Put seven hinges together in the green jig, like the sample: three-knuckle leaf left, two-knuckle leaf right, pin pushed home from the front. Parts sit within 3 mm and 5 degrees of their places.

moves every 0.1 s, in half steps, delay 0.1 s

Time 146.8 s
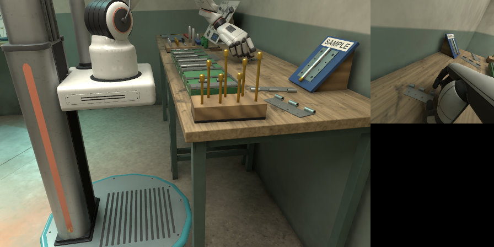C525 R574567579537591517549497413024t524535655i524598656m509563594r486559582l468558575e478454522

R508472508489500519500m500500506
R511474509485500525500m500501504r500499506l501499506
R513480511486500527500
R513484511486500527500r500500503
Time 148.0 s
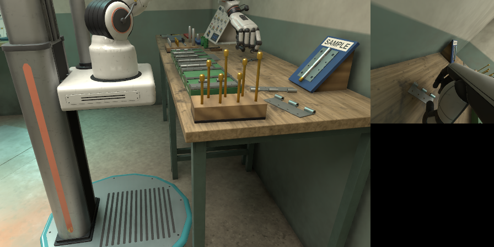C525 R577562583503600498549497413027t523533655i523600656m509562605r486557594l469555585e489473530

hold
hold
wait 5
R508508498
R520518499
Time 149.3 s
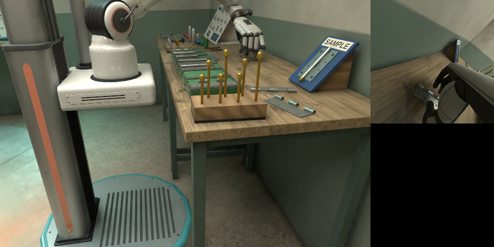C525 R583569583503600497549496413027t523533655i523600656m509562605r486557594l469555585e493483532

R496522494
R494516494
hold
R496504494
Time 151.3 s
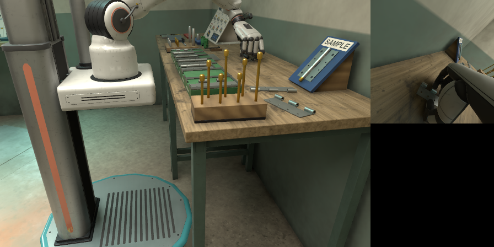C525 R583572583503600498549497413019t523537656i524593656m509562597r486557586l470557578e493483532

R482470495502500500500m500500496r500501496l500501497
R466462500502502500500m500500496l500501497
R444458509502506500500
R423466514504510502500m500502498r499502498
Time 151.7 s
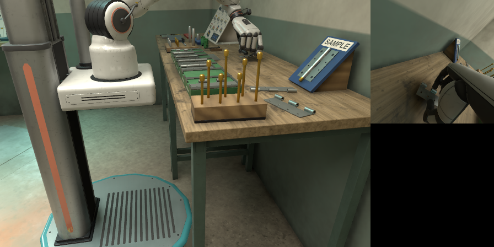C525 R580566584503600499549498413019t523537656i524593656m509562592r486559582l469559574e491478531

R407470517504512502500
R401474518504512502500
R397480520504512502500
R395482520504512504500
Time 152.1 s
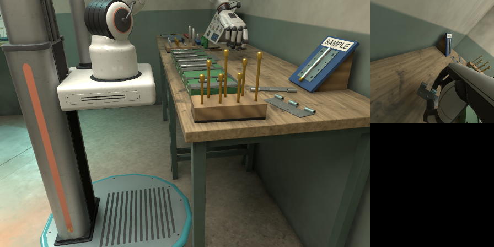C525 R559559590503600503540501409020t523537656i524593656m509564590r486560580l469559573e480465531

R397484518504512504500
R397486518504512504500
R395488520504512504500
R397490520504512504500
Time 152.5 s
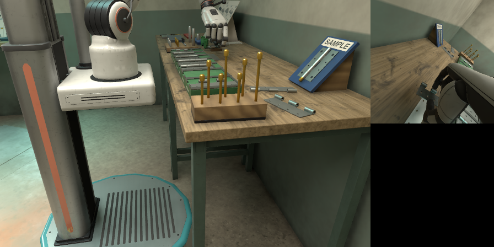C525 R539556594502600506533505406020t523537656i524593656m509564590r486560580l469559573e473460531

R395492520504514506500
R395492520504514504500
R395496520504512504500
R399500520504512504500
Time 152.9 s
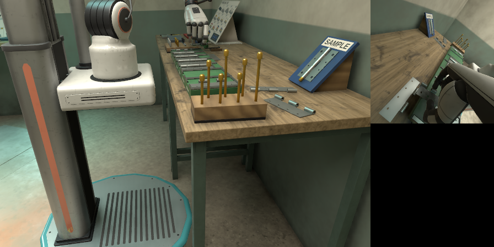C525 R517554600502600509523508403020t523537656i524593656m509564590r486560580l469559573e465456531

R411504517504510504500
R425510512504508504500
R450516507502506504500t503518492i502488496m500500499r500501499l500500499
R470518504
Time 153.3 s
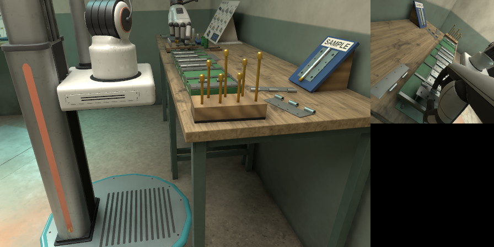C525 R498555604501599512516511402020t523537656i524593656m509564590r486560580l469559573e458454532

R486514499
hold
hold
hold
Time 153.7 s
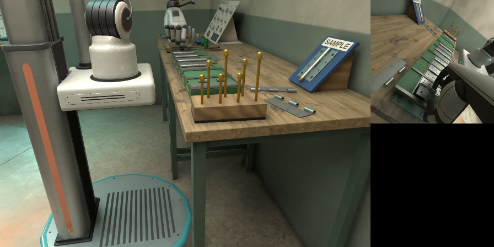C525 R495557605500599512515512402020t524538655i524593656m509564589r486561579l468559572e457455533

hold
hold
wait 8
R502504496502504500500
R502506498504506498500
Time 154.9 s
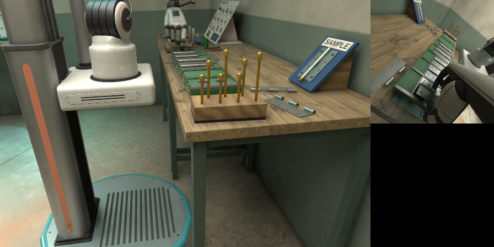C525 R495557605500599512514512402020t524538655i524593656m509564589r486561579l468559572e457455533

R502510498504504498500
R500512498
R500514496502502500500
R498514496
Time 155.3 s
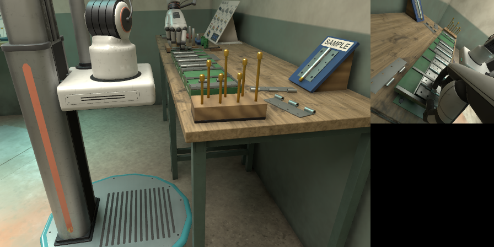C525 R495560606501599514511514402020t524538655i524593656m509564589r486561579l468559572e457455533

R498510496
R498508496t502513494i501491497
Rt501505498i501497499
Rt500499500i500501501
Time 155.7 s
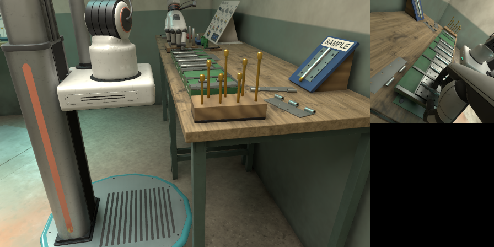C525 R495561606502599514511514402020t524537656i524593656m509564589r486561579l468559572e457456533

Ri500502501
Rt499498500i499503501
Rt499497500i499504501
Ri499505501
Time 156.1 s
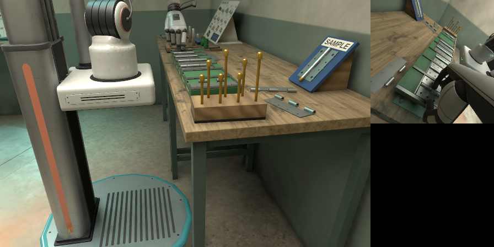C525 R495562606502599514511514402022t524536656i524594655m509564589r486561579l468559572e457456533

Rt500498500i499506501
hold
Ri499506502
hold
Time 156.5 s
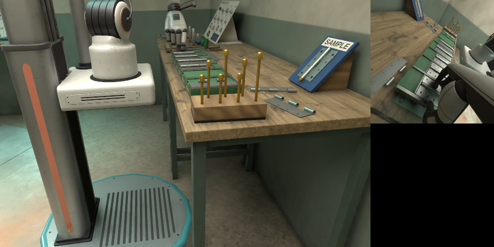C525 R495562606502599514511514402026t523533656i524597655m509564589r486561579l468559572e458456533

R498500496
R498494496
R498484496i500504502
R498474496i500501501m500500501r500500501l500500501
R498466496t500501499i500498499m500499507r500499502l500499502
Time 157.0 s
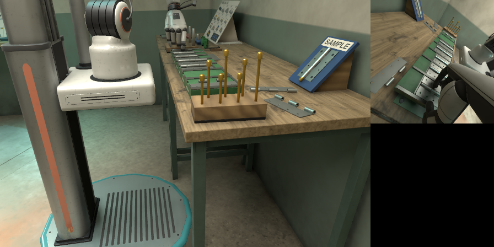C525 R495560606502599514511514402029t523533656i523601657m509564589r486561579l468559572e457455533

R498468496m500499508r500497509l501497507
R498476496i500498499m500500508r500498506l501498505
R498482496m500500508r500496506l501498507
Rm500499507r500498505l501499506
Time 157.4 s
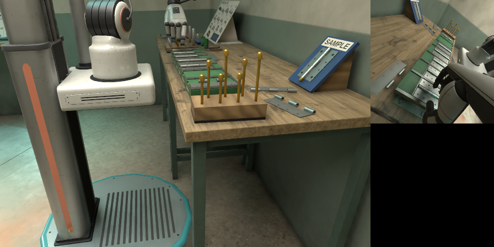C525 R495553606501599515511515402027t523534655i523599656m509563597r486558586l469557578e457453531

Rm500499506l501499506
R498502496r500500503l501500503
Rr500501502
R498498496t500498501i500502501r500501502
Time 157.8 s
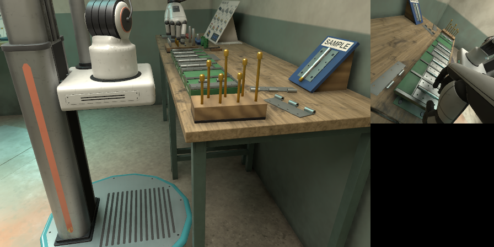C525 R495552606502599515511514402026t523534655i524599656m509562605r486556592l470556584e457453531

R500490496t496493510i498508511
R506482496t497490517i498513521
R516482497498500498500t499487518i499511517
R526486499496500498500t503485511i500514508
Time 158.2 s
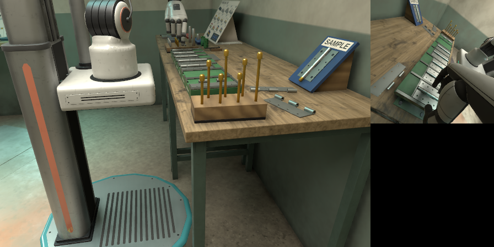C525 R497549606502599515511514402041t520525668i521611674m509562605r486557593l470556584e457452530

R536496498494500498500t501483505i500514502
R546500497494498498500t502488502
R552504499494498496500t503493501
R556502499494498496500t499498500
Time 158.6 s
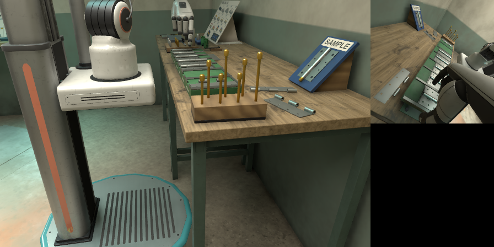C525 R506548606502599510512510401066t523507677i521626678m509562605r486557593l470556584e460457533

R554504497494500496500
R556508497494500496500
R554514497494498496500
R550518495494498494500
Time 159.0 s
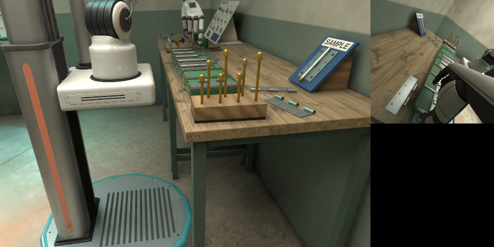C525 R519549606504600505512504401067t521506677i521627678m509562605r486557593l470556584e466465538

R542522494
R534526494498500496500
R524526493
R512528493498498498500
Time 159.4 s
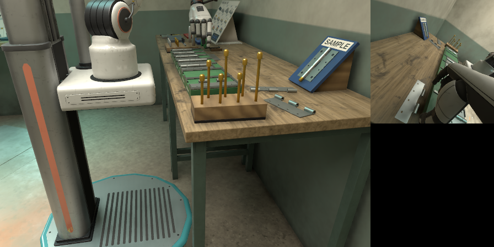C525 R528553606506600501513500401067t521506677i521627678m509562605r486557593l470556584e471474541

R504524492
R500522492
hold
hold
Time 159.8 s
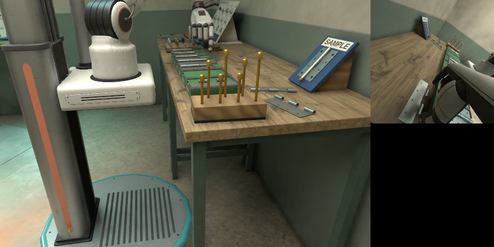C525 R530558607506600500514499401067t521506677i521627678m509562605r486557593l470556584e472478543

hold
hold
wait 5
R496518492
R496534492502500498500
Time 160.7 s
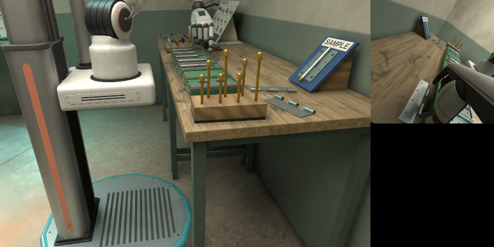C525 R530558607506600500514500401067t521506677i521627678m509562605r486557593l470556584e472478543

R496544492
R496536492
R496530492
R496522492
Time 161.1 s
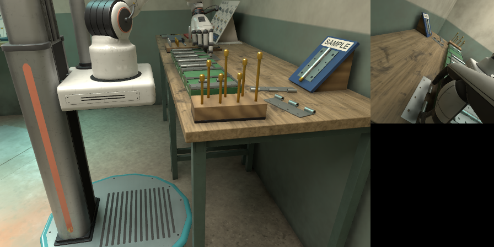C525 R530566607507600501513500401067t521506677i521627678m509562605r486557593l470556584e473481544

R496512492
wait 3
R495508490t500502500i500496500
Rt500505500i500494500
hold
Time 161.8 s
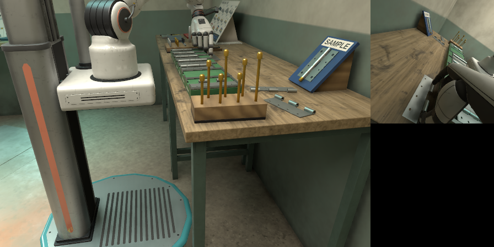C525 R530567607507600502514501401065t521507677i521625678m509562605r486557593l470556584e473481544

Ri500493500
Rt500505500i500493500
Rt500505500
Rt500505500
Rt500506500
hold
Rt501510500i501489500m500500499r500500499l500500499
Rt502519499i502479499m500499495r500500496l500500496
Rt502525498i503473498l501501496
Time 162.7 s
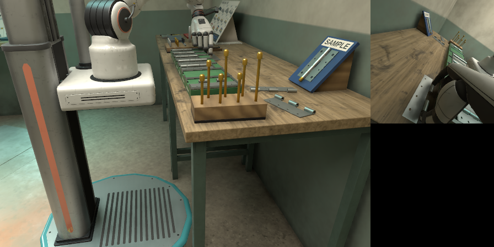C525 R530567607507600502514501401057t521512676i521619677m509562604r486557593l470556584e473481544

Rt501517499i501483499m500500495r500500496l502501496
R507508490t500510500i500489500m500500495r500500496l501501496
R519506489t500508500i500492500r500501496
R531506486t502506500i501494500m500500496r500501496l500500497
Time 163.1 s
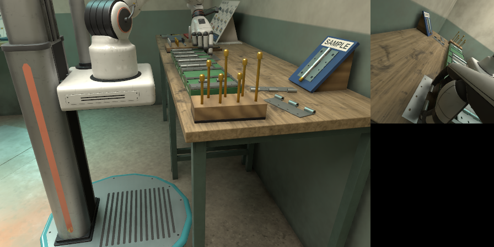C525 R531567607507600501514500401056t519512676i520618678m509562597r486557587l470557578e474483544

R537508484t503505500i501494500m500501496r500501497l500501497
R533508484i501495500m500501498r499502498l500501499
R523508485m500500501r499501500l500500501
Rr499501502
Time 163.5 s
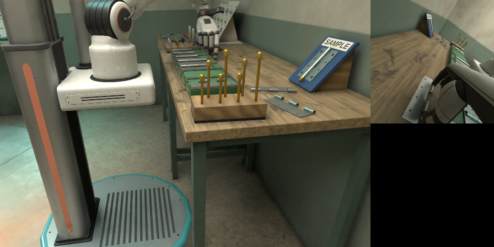C525 R538567606507600501514500401057t520511676i520618678m509563593r486558584l470558575e477487544

Rm500500502
R499508488
hold
hold
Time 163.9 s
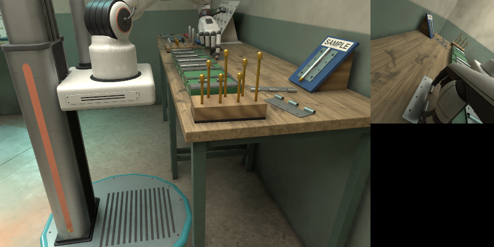C525 R540567606507600501514500401057t520511676i520618678m509562596r486559585l469557577e478488544

R497504488t502505500i501496500
R497500488t500502500i500499500
R497496488t500499500i500501500
R495488486500500500500t500498500i500501500
R493476486t500498500i500502500
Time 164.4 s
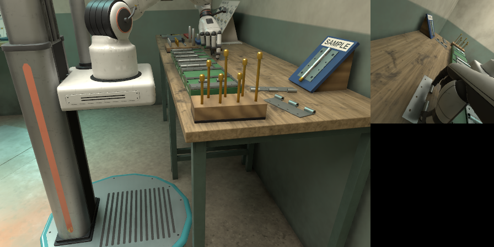C525 R540567606507600501514500401058t520511676i521619678m509562596r486559585l469557577e478488544

R493470486500498500500t502506500i501495500m500499510r500498508l501498507
R495476488500490500500t502516500i502485500m500499506r500499505l501499505
R497484488500482500500t501504500i500498500m500500508r500499507l501499506
R499490488500472500500t500504500i500498496
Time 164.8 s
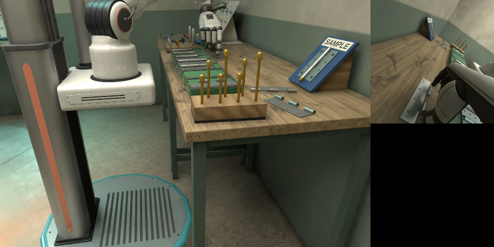C525 R540561606506600501518500402045t522520676i522610678m509561603r486557591l470556582e477482543

R501490488500460500500t500502496i500496486
R505490490500450500500t501510488i502488479
R508490492500442500500t501511481i502490484
R508492492498434500500t500505488i501497493
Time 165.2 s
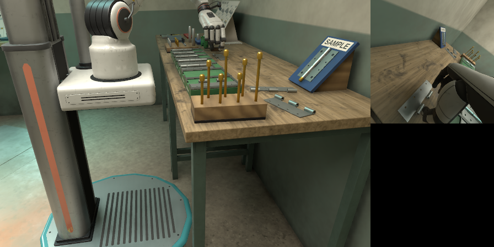C525 R542560605505600503544500410037t522524672i522604664m509562606r486557594l470556585e473470538

R508494492498428500500t500504490i500498499
R508494492500428500500t501507495i498503508m500500499r500500499
R508496492500426500500t502513493i500497506m500500496r500500496l500500497
R508498492498426500500t501501499i501499498m499500500r501500500l500499500
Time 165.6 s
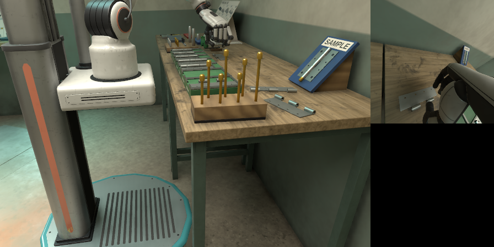C525 R544559604503600503583500444027t523533656i523600659m509562606r486557594l470556585e468454528

R509500489498428500500t500499502i502495493m500500499r500500499l500500499
R509506489500436500500t500503499i502492491m500500497r500501497l501501497
R506510492502446500500t500498500i500501499m500500501r500500501l500500501
R504516494502460500500i499504501
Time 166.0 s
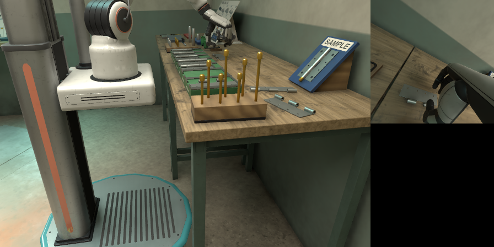C525 R546559603500600502600500493020t524537655i525595655m509562603r486557591l470556583e466444517

R502520496502476500500r500500503l500500503
R502514496502490500500
hold
hold
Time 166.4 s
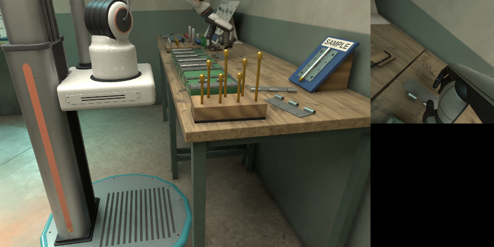C525 R546563602499600502599500514024t524535654i524599656m509562605r486557594l470556585e467443514

R498500498500500500500
hold
hold
hold
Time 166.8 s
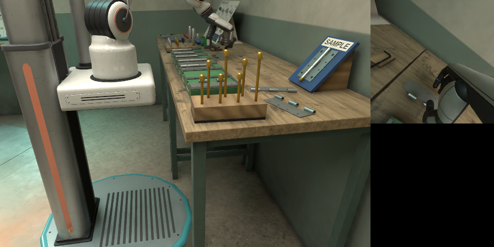C525 R547563602499600502599500514024t524535654i524599656m509562605r486557594l470556585e467443514

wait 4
R500508508
R503518520
R505530524
R503534518
R500534508
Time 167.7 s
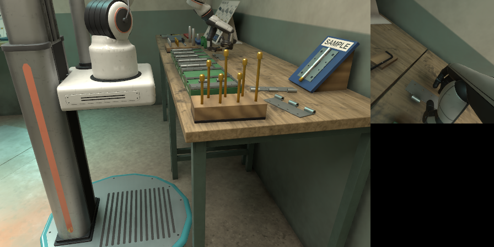C525 R548566606499600502599501514024t524535654i524599656m509562605r486557594l470556585e469446518

R498528502
R498522498
R498518496
hold
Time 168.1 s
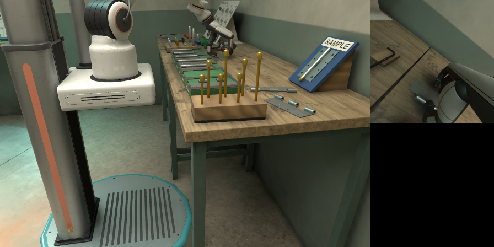C525 R548573608499600502599500514024t524535654i524599656m509562605r486557594l470556585e471449521

hold
R496502496
R496500496t501506500i500498501
Rt500508500i500496501
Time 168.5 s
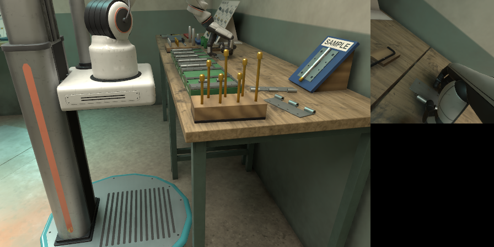C525 R548573608500600502599500514024t524535654i524599656m509562605r486557594l470556585e471449521

Rt500507500
Rt500498500i501495500
Rt500503498i501495498m500500498r500500499l501500499
Rt501509496i502490496m500500495r500500496l501500496
